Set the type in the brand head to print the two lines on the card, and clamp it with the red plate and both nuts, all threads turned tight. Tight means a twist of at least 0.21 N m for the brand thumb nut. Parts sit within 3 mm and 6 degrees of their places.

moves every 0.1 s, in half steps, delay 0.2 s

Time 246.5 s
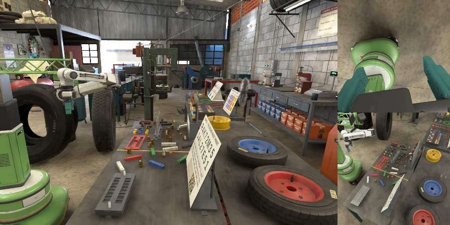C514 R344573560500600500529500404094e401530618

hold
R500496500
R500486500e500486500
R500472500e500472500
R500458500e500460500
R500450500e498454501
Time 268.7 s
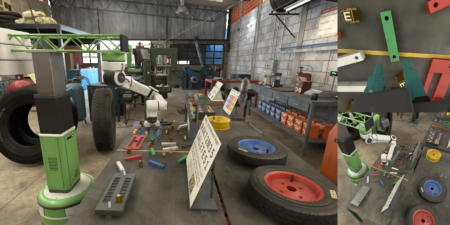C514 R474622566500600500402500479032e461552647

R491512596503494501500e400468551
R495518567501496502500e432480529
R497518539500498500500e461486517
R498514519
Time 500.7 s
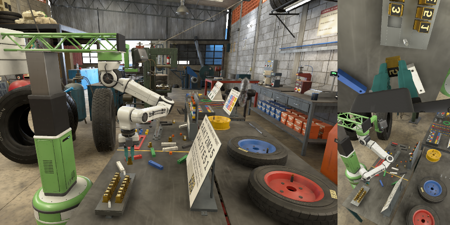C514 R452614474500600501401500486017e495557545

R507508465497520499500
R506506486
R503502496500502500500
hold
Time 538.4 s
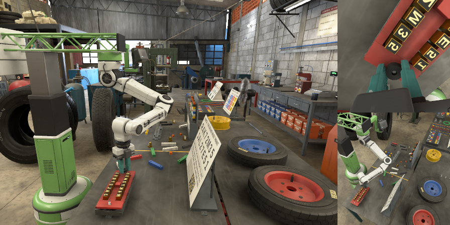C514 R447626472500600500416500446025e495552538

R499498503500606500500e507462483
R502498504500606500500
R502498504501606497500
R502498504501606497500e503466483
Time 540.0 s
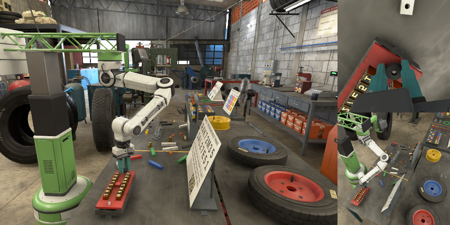C514 R447626473500600500584500554025e496528526

R502498499500600500500
R502498499500562500500
R500498500499522498500
hold
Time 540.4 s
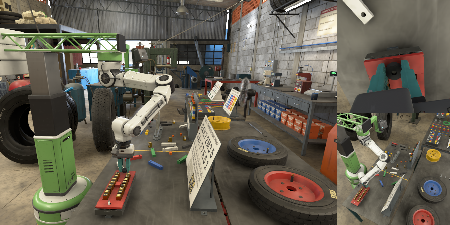C514 R447626473500600500599500484025e496525524

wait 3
R499496498
hold
hold
R500498500500500500510
R500498500500494500506
R500498500500456500500e501500502
R500498500500418500500
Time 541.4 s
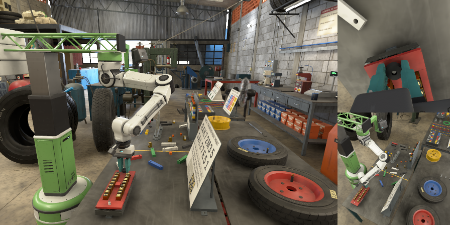C514 R447626473500600500598500481025e496525524

R501500502500398500500
R498500501500394500500e503518510
R498500501500394500500
R500500500499396498500e502516508
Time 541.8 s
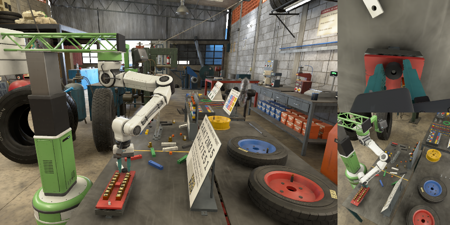C514 R447626473499600500592500540031e496528526

R500500500500394500500
R500498500500394500500e501522511
R500498500500394500500
R500500500500394500500e501522511
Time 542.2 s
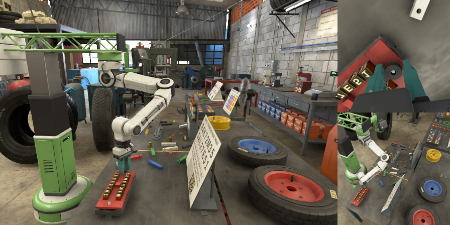C514 R447626473500600500537500593031e497532529

R500500500500394500500
R500500500500394500500
R501500502500394500500e497528513
R500500500500396500500
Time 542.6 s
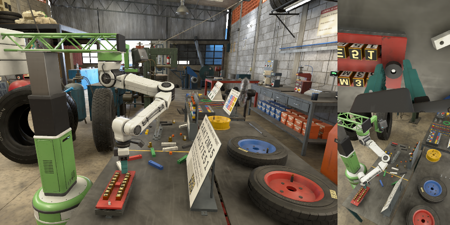C514 R447626473500600500460500592031e497538532

R499498498500396500500e496526511
R500500500500394500500
R500500500500394500500e495532513
R498500501500394500500
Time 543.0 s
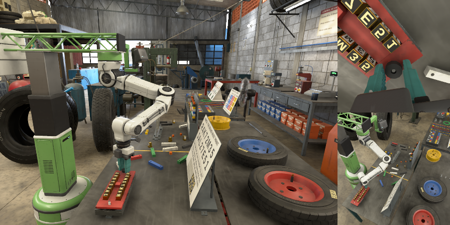C514 R447626473500600500407500537031e497544535

R500498500500394500500e494532514
R500500500500394500500
R500500500500396500500
R498500501500396500500e487538515
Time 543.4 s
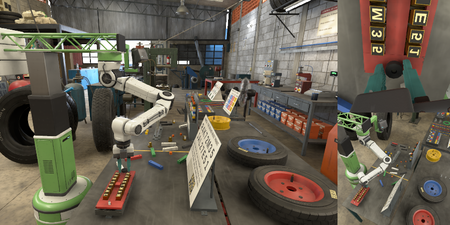C514 R447625473500600500408500460031e495552538

R500498500500394500500
R500500500500394500500e486538516
R498500501500394500500
R500500500500394500469e480542514
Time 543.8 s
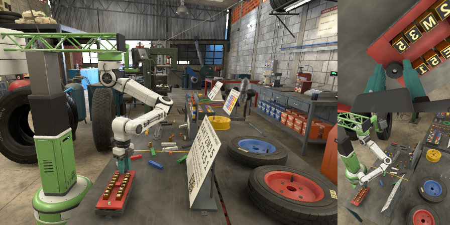C514 R447626473500600500463500407031e492561542

R500500500500394500500
R500500500500402500500e478542513
R498500501499440498500
R499500503499486498500
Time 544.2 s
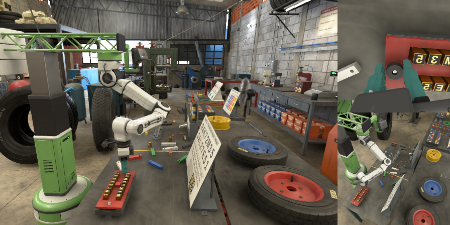C514 R447626473499600500539500408029e487570545

R498500501500540500500
R498500501500584500500e522460487
R498500501500604500500
R499500503502608499500
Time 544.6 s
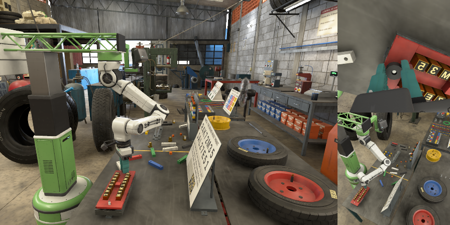C514 R447626473500600500537500407025e489567544

R499500503502608499500e521454483
R499500503502608499500
R499500503502606499500e515456481
R499498503502606499500
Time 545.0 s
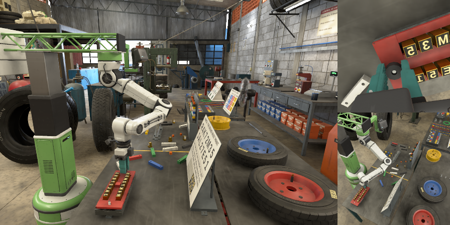C514 R447626473500600499460499408025e493558541

R500498504502608499500e513454480
R500498504502608499500
R500498504501608497500e508458480
R500498504501608497500
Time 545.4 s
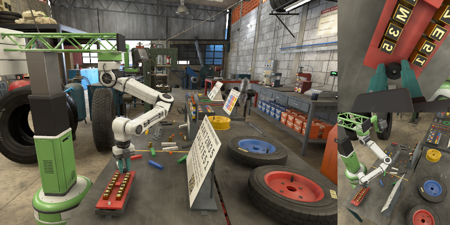C514 R447626472499600500407499463025e496550537

R500498504502606499500
R500498504502606499500e505462482
R500498504501608497500
R502498504501608497500
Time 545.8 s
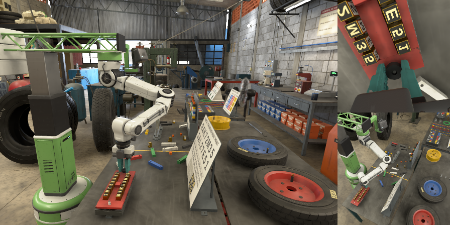C514 R447626472499600499408500539025e497542534

R502498504501606497500e503464483
R502498504501606497500
R502498504501608497500
R502498504501608497500e499470485
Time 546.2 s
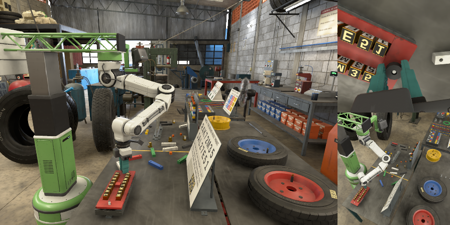C514 R446626473499600500463500593025e497536531

R502498504501606497500
R502498504499606498500e497472486
R502498504500608500500
R501498502502608499500e497474486
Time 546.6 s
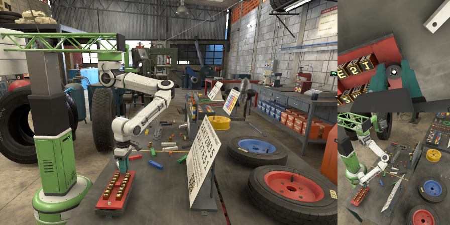C514 R446626473500600500540500592025e497531528

R501498502502608499500
R501498502500606500500e496476487
R501498502500606500500
R501498502499598498500
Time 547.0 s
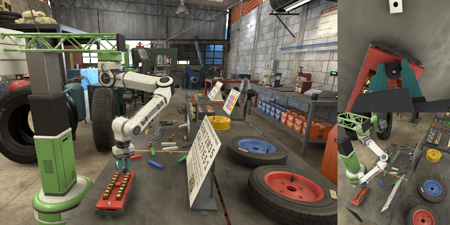C514 R447626473500600500593500536025e496526525

R501498502499562498500
R500498500500524500500
hold
hold
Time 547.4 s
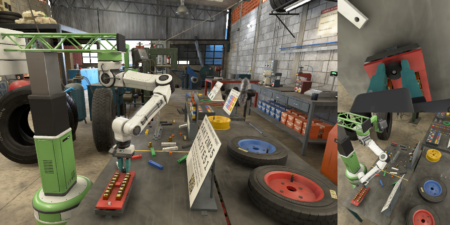C514 R447626473500600500598500480025e496525524

R500498500502500499510
R501500502502492499506
R501500502500456500500e501500502
R500500500500416500500
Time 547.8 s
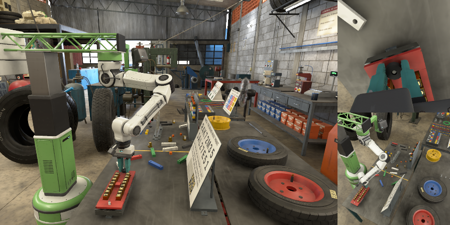C514 R447626473500600500598500481025e496525524

R500500500500398500500
R498500501500394500500e503520510
R498498501500394500500
R500498500500394500500e503516510
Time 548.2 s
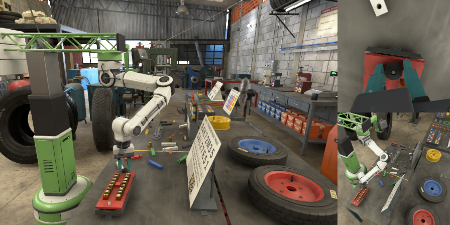C514 R447626473500600500588500548031e496528526

R500500500500394500500
R500500500500394500500e501522511
R500500500500394500500
R500498500500396500500e501520511
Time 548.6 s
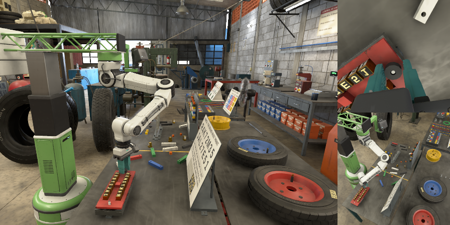C514 R447626473500600500528500596031e497532529

R500500500500396500500
R500500500500394500500
R500500500500394500500e499524512
R500498500500394500500
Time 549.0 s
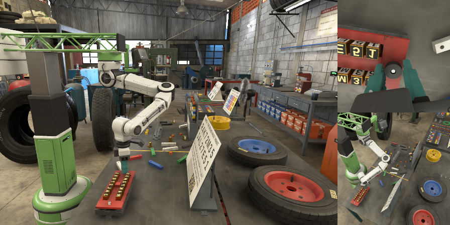C514 R447626473500600500452500588031e497538532

R500498500500394500500
R498500501500394500500e495532513
R500500500500394500500
R500500500500396500500e493534512
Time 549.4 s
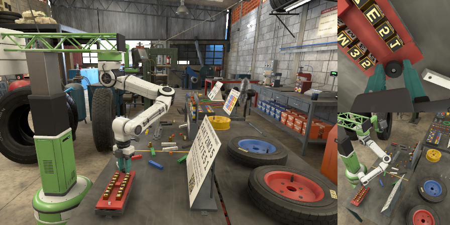C514 R447626473500600500404500528031e497544535

R500500500500396500500
R500500500500394500500e491536513
R500500500500394500500
R500500500500394500500e489536514
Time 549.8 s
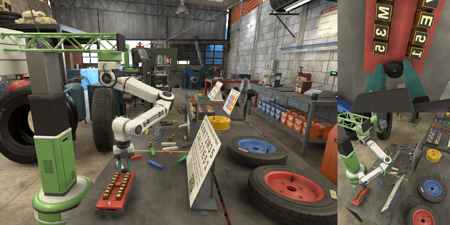C514 R447626473500600500412500452031e495552539

R500498500500394500500
R500498500500394500500e485538514
R500500500500394500500
R500500500500396500469e481542516
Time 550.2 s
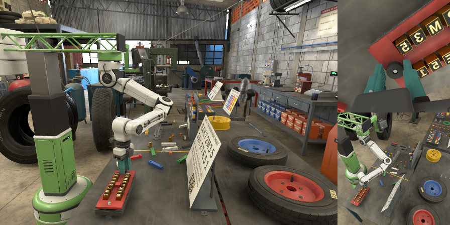C514 R447626473500600500472500404031e492560542

R498500501500396500500
R498500501500402500500e479540512
R500500500499438498500
R498500501500484500500
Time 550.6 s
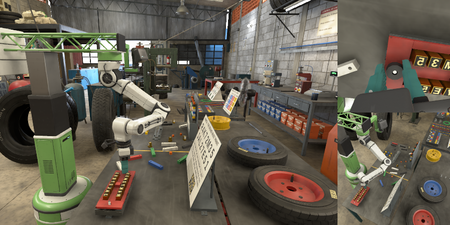C514 R447626473500600500546500411027e488569545

R498500501500540500500
R498500501500584500500e521462488
R498500501500604500500
R499500503502608499500e522452482
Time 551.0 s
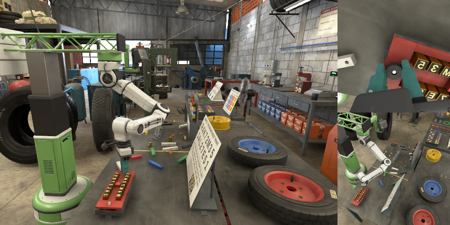C514 R447626473500600500527500404027e489567544

R499500503502608499500
R497500504502608499500e518454482
R497500504502606499500
R497500504502606499500e514458482
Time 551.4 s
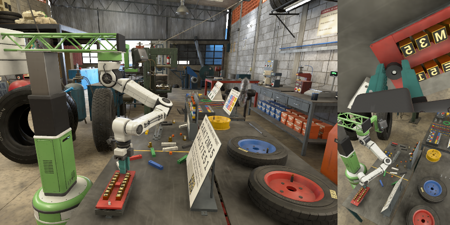C514 R447626473500600499451500413027e493557541

R498500505502608499500
R500500504502608499500e509458482
R502500504502608499500
R501500502502608499500
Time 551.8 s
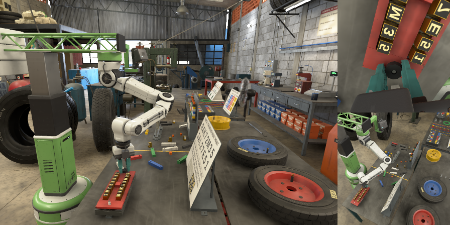C514 R447626473500600499404500472026e496549537

R501500502502606499500e506462479
R501500502502606499500
R501498502502606499500
R501498502499606498500e500466482
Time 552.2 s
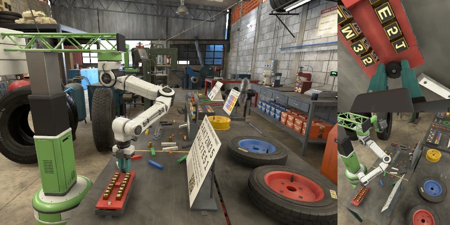C514 R447626473500600500413500549025e497542534

R499498503499606498500
R499498503501606497500
R499498503502606499500e497474481
R499498503500606500500
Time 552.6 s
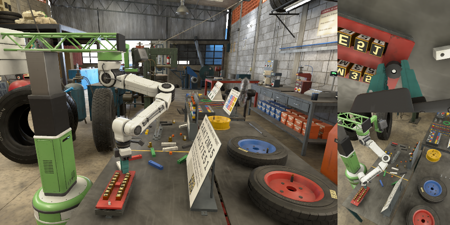C514 R447626473500600500473500596025e497536531

R499498503500606500500e497474484
R499498503502606499500
R497498504502606499500e497474484
R497498504500606500500
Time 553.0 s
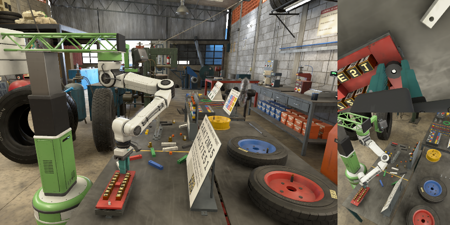C514 R447626473500600500540500592025e497532528

R498498505500606500500e496476487
R498498505502606499500
R500498504502606499500
R500498504502598499500e497480490
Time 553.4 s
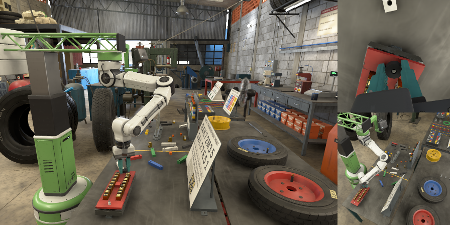C514 R447626472500600499596500527025e496526525

R500498504502562499500
R500498504502524499500
hold
hold
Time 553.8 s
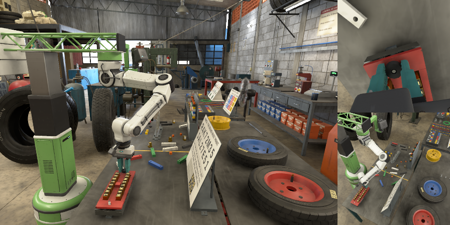C514 R447626472499600500598500480025e495524524

R500498504502498499510
R500498504502498499506
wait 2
R501498502
hold
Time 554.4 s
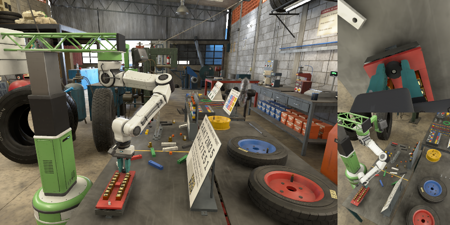C514 R447626473500600500598500480031e495524524

hold
Re505526515
Re508554530
Re510562538
Re504564536
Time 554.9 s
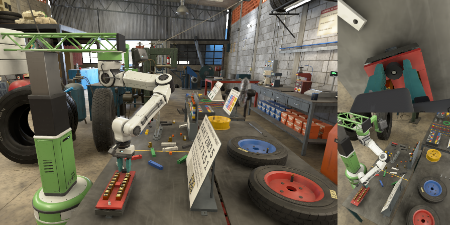C514 R447626473500600500598500480031e496529527

Re499568534
Re496566533
Re492568533
R500500500499500498507e488566530
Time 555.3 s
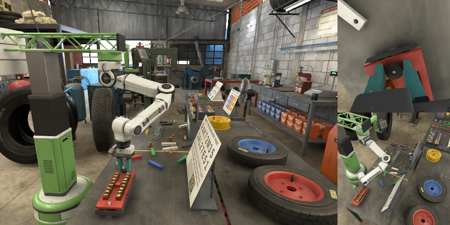C514 R447626473499600500598501480031e497540533

R500492500e493534517
R500480500e504494503
R501468515500490500500
R502462537500474500500
